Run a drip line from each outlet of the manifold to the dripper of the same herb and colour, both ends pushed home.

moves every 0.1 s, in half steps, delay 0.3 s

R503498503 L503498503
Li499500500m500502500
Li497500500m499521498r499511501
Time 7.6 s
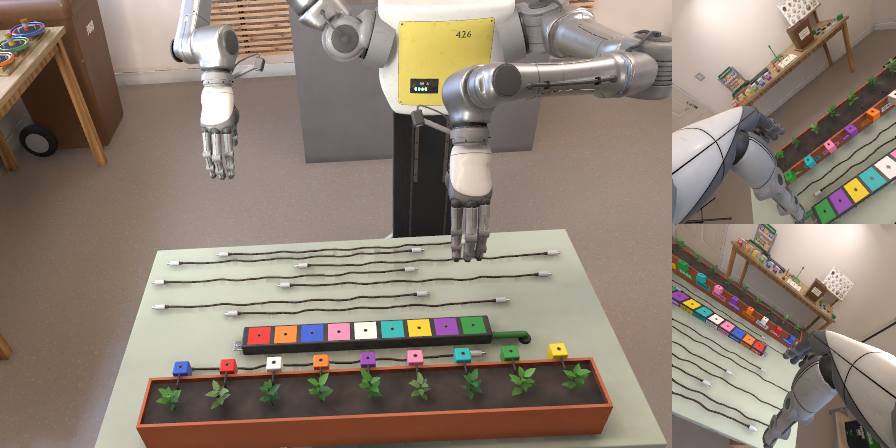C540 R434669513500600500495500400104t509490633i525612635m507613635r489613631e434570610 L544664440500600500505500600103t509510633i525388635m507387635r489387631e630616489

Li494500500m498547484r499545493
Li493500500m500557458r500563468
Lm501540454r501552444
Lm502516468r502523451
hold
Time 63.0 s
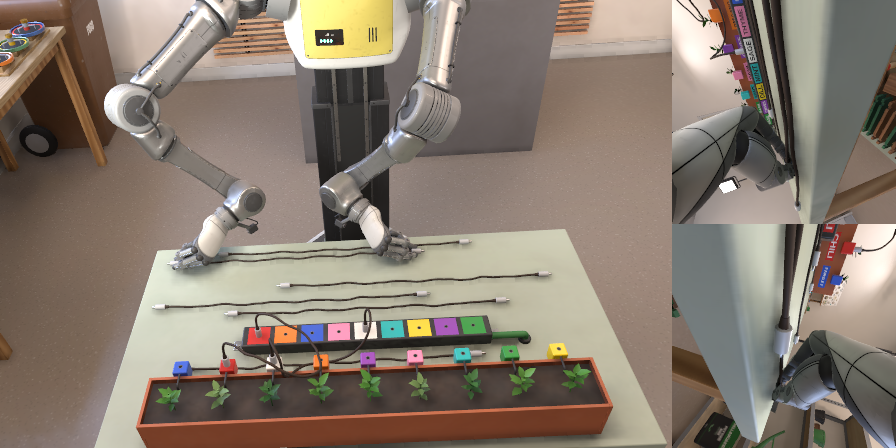C540 R389742509411546500500500400000t516537636i517560637m507547571r489545563e378650538 L533742511589547500500500600001t516462634i518439634m507452568r489453560e540649515

R507432477483516468500t503529489i505473488m500501498 L508414461497500536500t503475490i503523490
R510432474484516467500t502520493i503481493r500501499e464440513 L509414454499500537500t503474489i498524488
R510436468484514467500t502520493e469444513 L509418446500500535500t503475489
R511440464484514467500t502520494e471446514 L507422439500500535500t504475489
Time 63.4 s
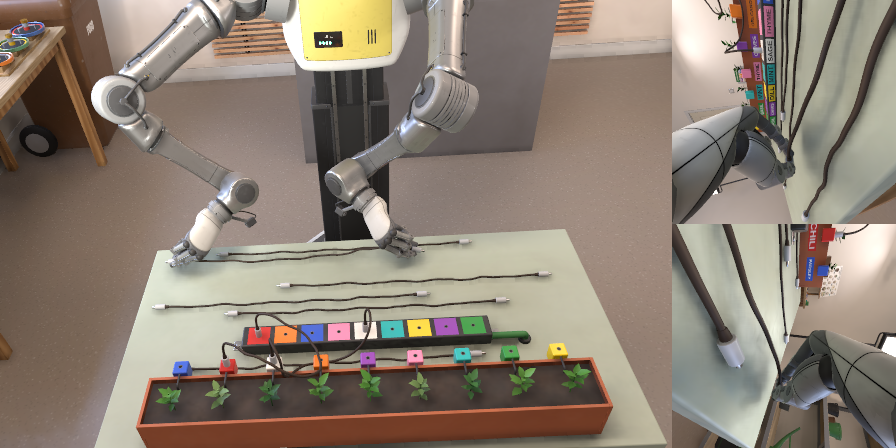C540 R390734505422562502491492401000t516537636i517560637m507548568r489546560e370641541 L533731504578563499500501600000t517460633i528440634m507452568r489453560e551634508

R515442463484516467500t502520494e477454514 L506426435499500537500t504475489
R518444460484516467500t502520494e481458512 L501428431499500537500t504475489
R521446459482516467500t502520493e485464511 L501430428499500537500t504474489
R524448456482514467500t502520493 L498434425499500537500t504474489
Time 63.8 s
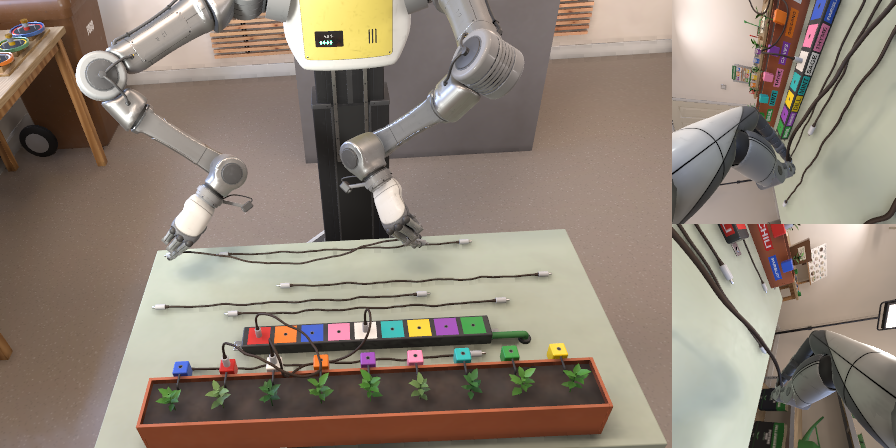C540 R393722497439579502478485404001t516537636i517560637m507548567r489546560e364630544 L533715492559581499500501600000t517461633i517438634m507452567r489453560e568614505

R528452455483514465500t502520493 L496438421499500537500t504475489e573452521
R531454455484514467500t502520494 L495442420499500537500t504475489e566464523
R533456455484516467500t503522493i504479492 L491444418497500538500t504475489e556472522
R538458453484516467500t502520494i503481493 L486446417497500538500t504475489
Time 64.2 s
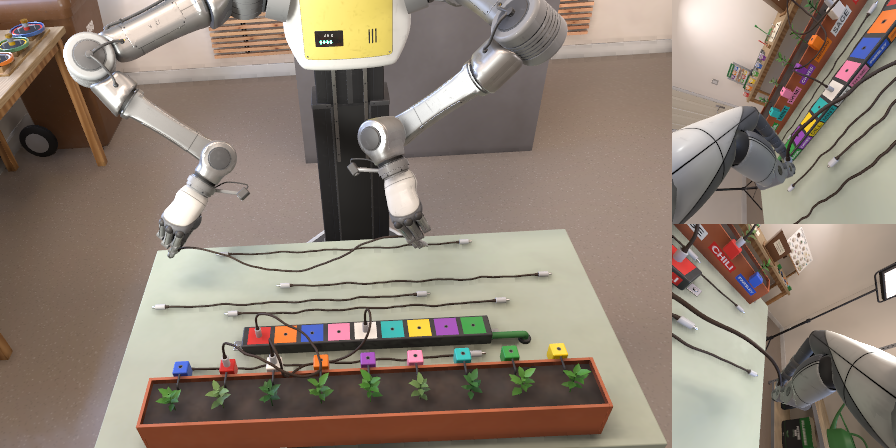C540 R398712488460592497463481409001t516537636i517560637m507548567r489546560e361622547 L531702476536593499500501600000t517461633i517438634m507452567r489453560e585601508

R542462454482514467500t502522493i503479492 L482450416497500538500t504475489
R548466457482514467500t503525491i502476490 L478456417499500537500t503475489
R556466456483514465500t503528490i505473489 L469458418499500537500t503475489e510506504
R562468456484514467500t504531488i505471487e517508475 L462462420497500538500t503475489e500514497
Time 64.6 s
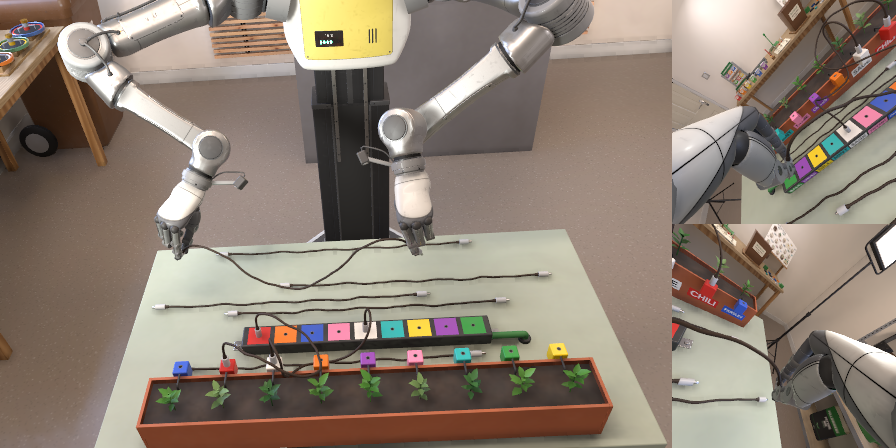C540 R406704477482598490449482416001t516537636i517560637m507548567r489546560e361620546 L527691458511599498500502600000t517461633i517438634m507452567r489453560e595596512

R565472459484516467500t504533487i504468485e523512472 L454466423499500540500t503475490e491526495
R570476461483516465500t505535485i506465483e524520471 L451470426499500540500t503475490e484532488
R576478464483514465500t505535485 L446474429497500538500t503475490e472534486
R581480465483514468500t505535485 L440476432497498536500t503475489e464540483
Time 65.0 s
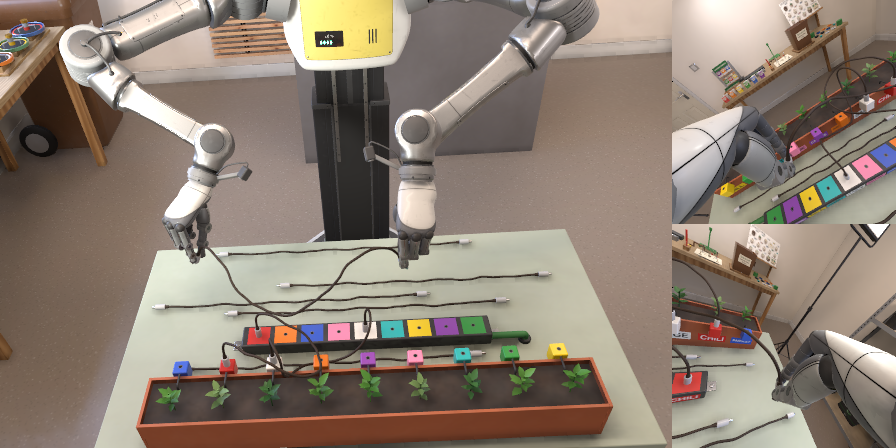C540 R419698468504598479436487424000t516538636i518560637m507548567r489546560e363621543 L518683441485599498499502600000t517461633i517438634m507452567r489453560e596597512

R585482466486512474500t505535485 L432480435499498531500t503474489e447544478
R590488466489510479500t505535485 L426486435498498526500t503475489e432536476
R588498466494506486500t505535485 L427498441498500517500t503475490
R578516468495502493500t505535485 L431518454t503475490
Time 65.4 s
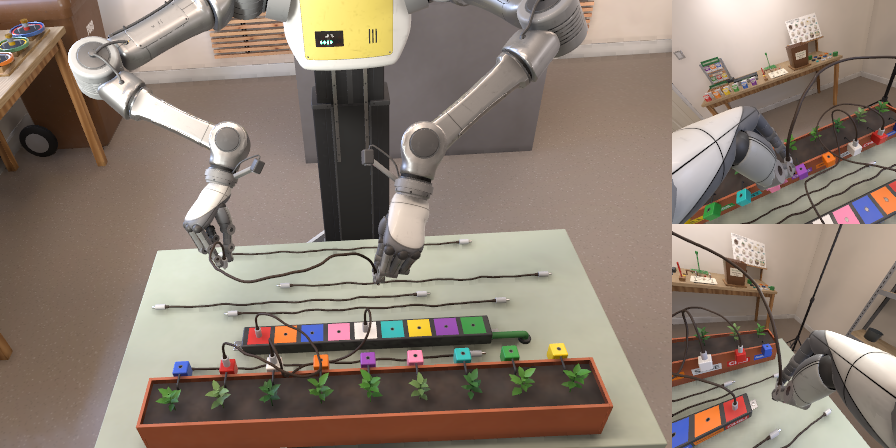C540 R437694459523592467427494432000t516538636i517560637m507548567r489546560e370627536 L505677427461592498499502600000t517461633i517439634m507452567r489453560e589603509

R562542473t505535485 L442546471t503475490
R543566477t505535485e554546474 L454572488t503475490
R530584479t505535485e547550484 L462588497t503475490
R523590481t505535485e546554491 L468596503t503475490
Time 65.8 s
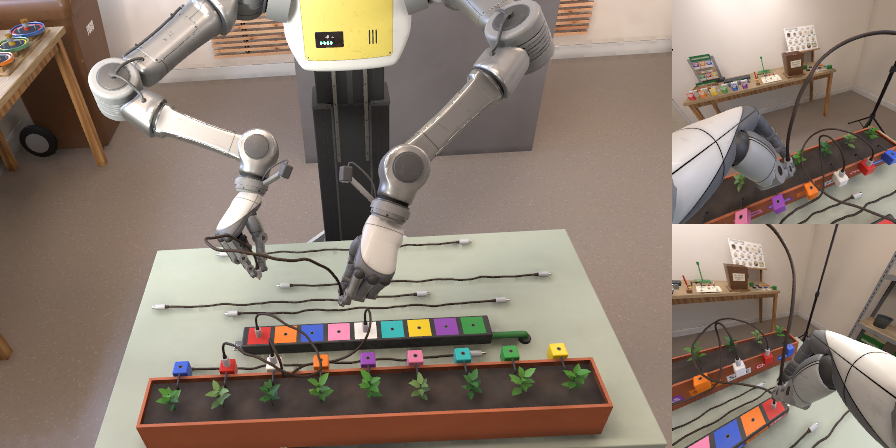C540 R453698452528589464425497434000t516538636i517560637m507548567r489546560e382636528 L491680416454589498499502600000t517461634i517439634m507452567r489453560e574609505

R518590484t505535485e544556497 L473594505t503475490
R512578487t505535485e540548498 L478584507t503475490
R507562493t505535485e530538500 L485566508t503475490
R504540498t505535485 L492544506t503475489
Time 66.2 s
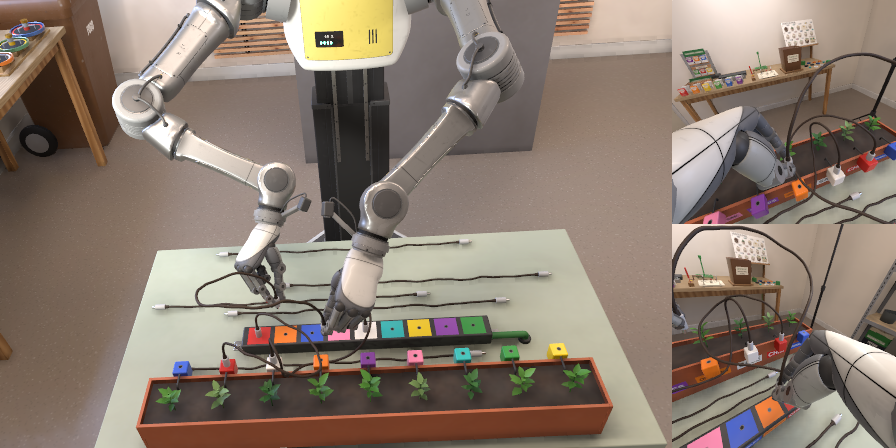C540 R458715447528589464425497434000t516538636i517560637m507548567r489546560e391646525 L484698415454589498499502600000t517461634i517439634m507452567r489453560e563624505

R501522501t505535485 L499522504t502478491i504522489
Rt504528489i505472488 L502508504t501486495i502515494
Rt503520494i503481493 L500500506t501491497i501510496
Rt503519494 Lt501490497
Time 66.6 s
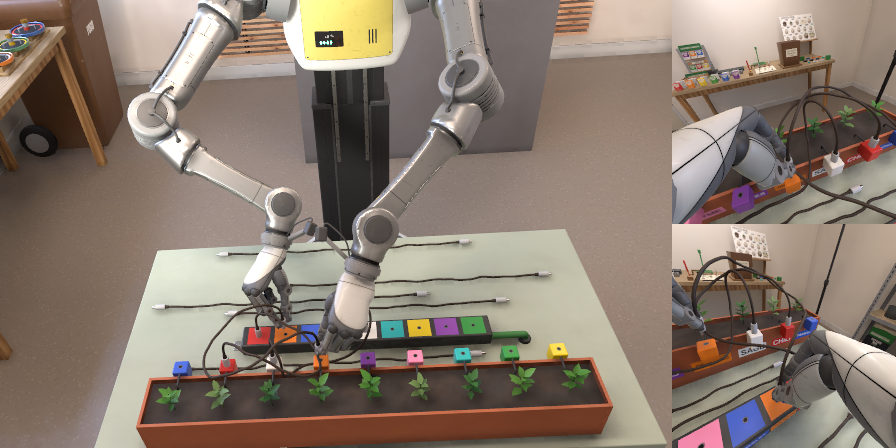C540 R459725446528589464425497434000t516538636i517560637m507548567r489546560e395651526 L482708415454589498499502600000t517461633i518439634m507452567r489453560e558632507

Rt503520494 Lt501490497
Rt503520494 L503498506t501489497
hold
hold
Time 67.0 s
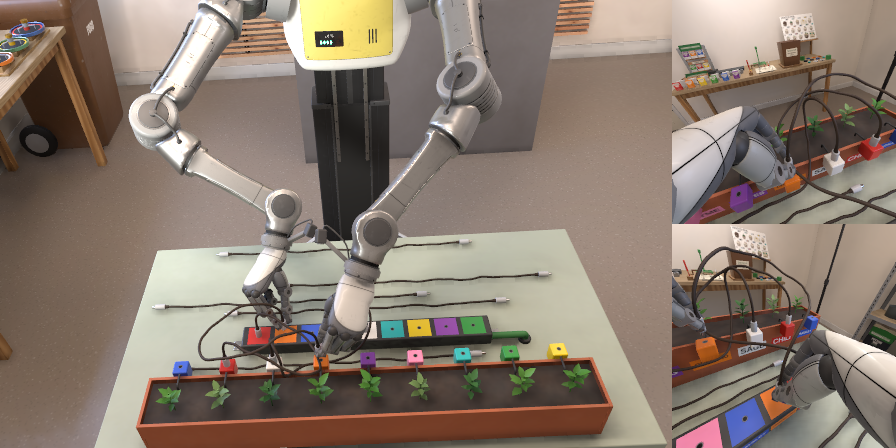C540 R459726446528589464425497434001t516537636i517560637m507548567r489546560e395652526 L481709415454589497499502600001t516463634i517438634m507452567r489453560e557633507

hold
R503504503497502497500 L502502507
R503508506497500494500 L503506508
R503512506 L503510508
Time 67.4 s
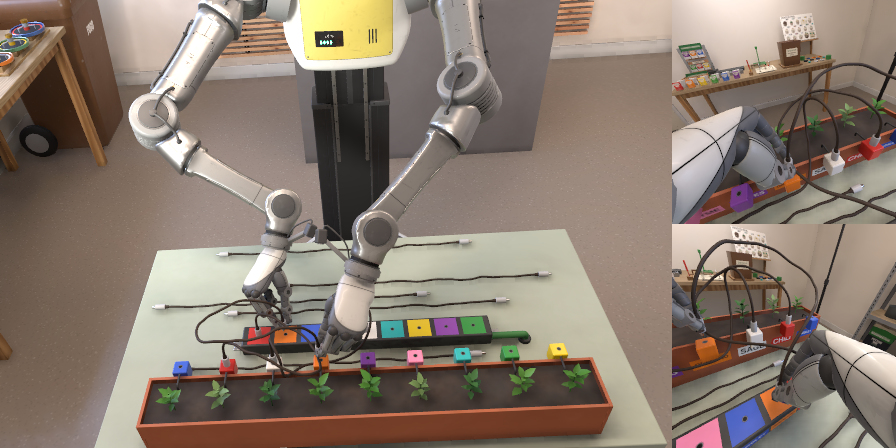C540 R459726446528589464425497434001t516537636i517560637m507548567r489546560e394652526 L482709415454589497499502600001t516462634i517438634m507452567r489453560e557633507

R502510504499500499500 L503510506
R503510503 L503510506
R501510501 L503508506
R501508501 L503506506
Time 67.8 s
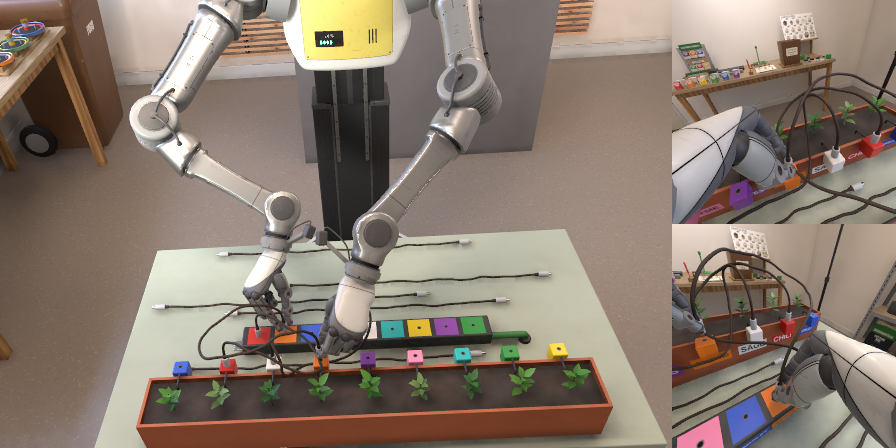C540 R459728446530587462424498435001t516537636i517560637m507548567r489546560e394654527 L481711416454589497499502600001t516462634i517438634m507452567r489453560e557635508

R501506501e507514504 L502506504
Rt503523492i504477491
Rt504526491i505474490 Lt501488496i502512495
Rt504529489i505472488 Lt502485495i503515494
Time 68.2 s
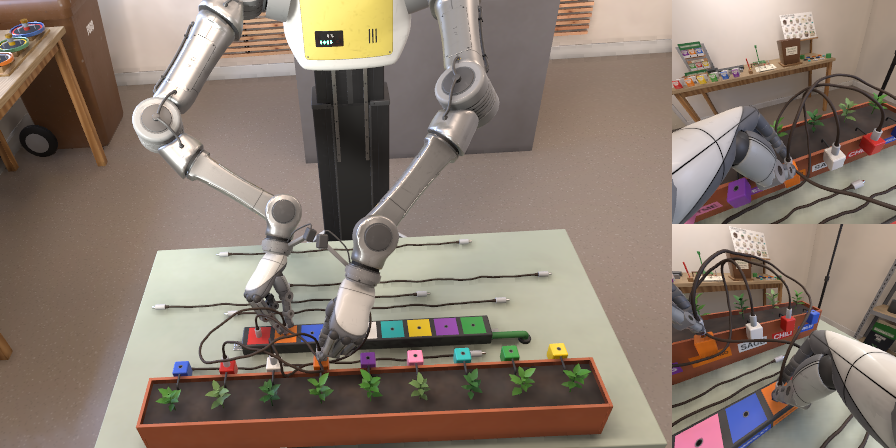C540 R459729446530587462424498435001t516537636i517560637m507548567r489546560e395655528 L482712416454589497499502600001t516462634i517438634m507452567r489453560e556636508

R500504503t504531488i505469486 Lt502482494i503517493
Rt505535485i507467484 Lt502479492i503519491
Rt505536484i507465483 Lt503476491i504522490
Rt505536484 Lt503474489i505524488
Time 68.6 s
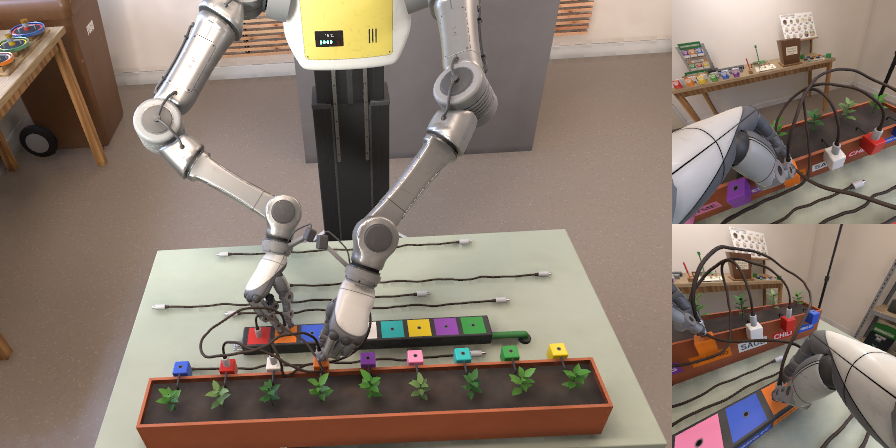C540 R459729446530587462424498435001t516537636i517560637m507548567r489546560e395656528 L482713416454589497499502600001t516462634i518439634m507452567r489453560e556636508

Rt505538483i507463481 Lt503471487i505527486
Rt506539482i508462480 L503502506t504470487i506528486
R500506503t506539482 L503506506t504470487
R500510503t505539482 L502508504t503470487
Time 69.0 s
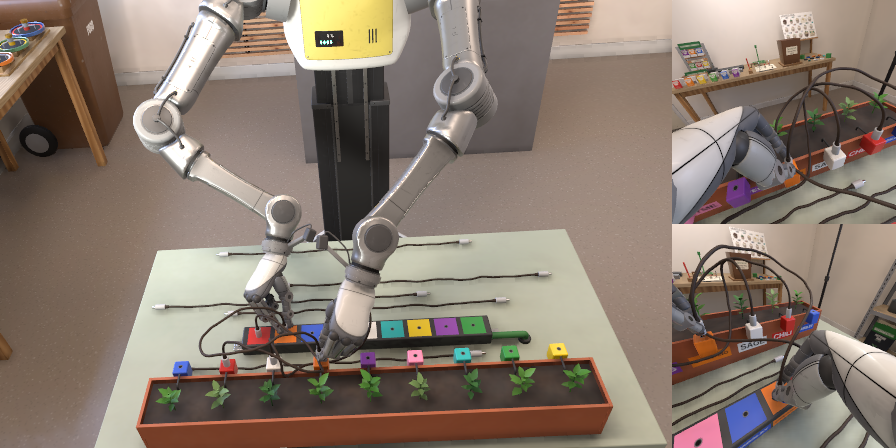C540 R459730446530587462424498435000t516538636i517560637m507548567r489546560e395656528 L482713416454589497499502600000t517461634i518439634m507452567r489453560e556636508

R502514504t506539482 L502510504t504470487
R503514503t506539482 L502514504t504470487
R501518501t506539482 L502516504t504470487
R501520501t505539482 L502520504t504470487
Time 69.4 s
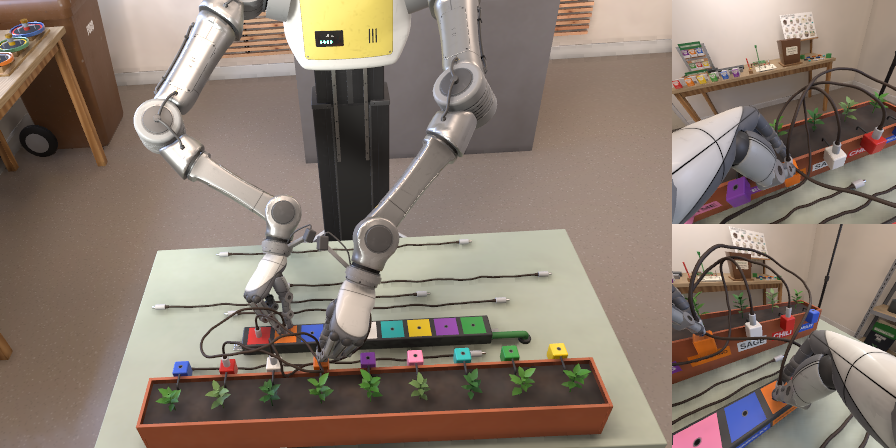C540 R459730446530587461424497435000t516538636i517560637m507548567r489546560e395657529 L482713416454589497499503600000t517461634i518439634m507452567r489453560e556637508

R501520501t506539482 L502522504t504470487
Rt505539482 Lt504470487
Rt505539482 Lt503469486i505527487
Rt505539482 Lt503469486
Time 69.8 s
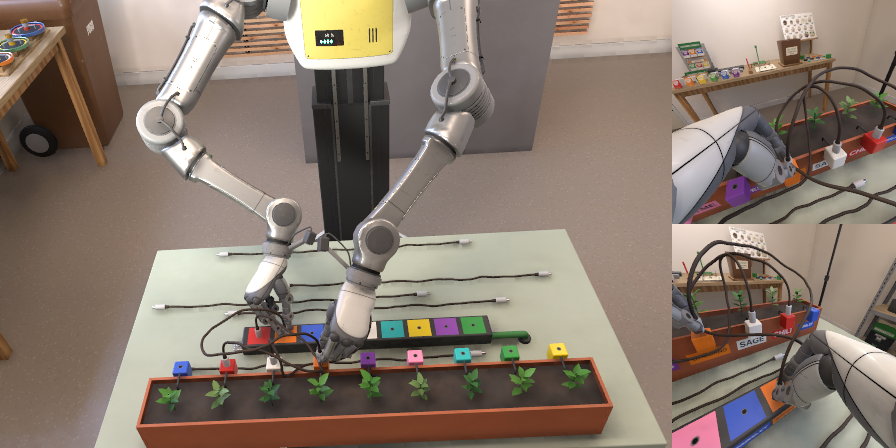C540 R459732446530587461424497435000t516538636i517560637m507548567r489546560e396658529 L482714416454589497499503600000t517462634i518439634m507452567r489453560e555638509

Rt505539482 Lt503469486
Rt505539482 Lt504469486
Rt505539482 L499516504t503470486
Rt505539482 L499508504t503470486
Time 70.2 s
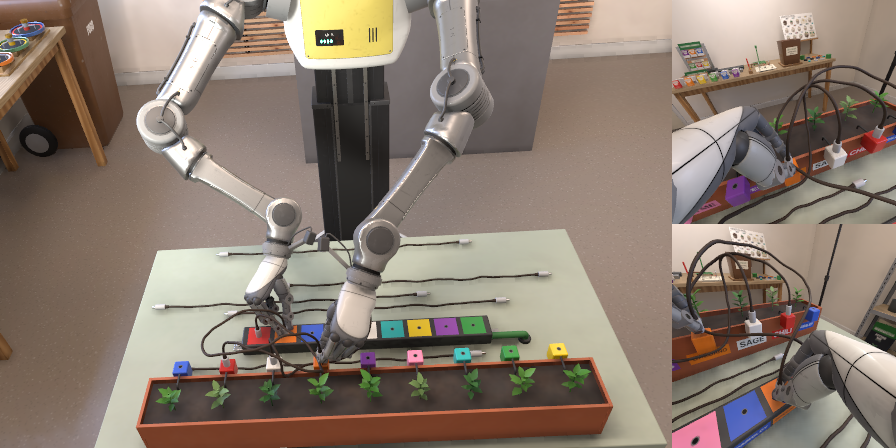C540 R459732446530587461424497435000t516538636i517560637m507548567r489546560e396658529 L482714416454589497499503600000t517461633i518439634m507452567r489453560e555638509

Rt505539482 L499506504t502482494i502516494
R502514504t505539482 L500506503t500499500i500502500
Rt505539482 Lt500501500i500500499
Rt505539482 Li500500499
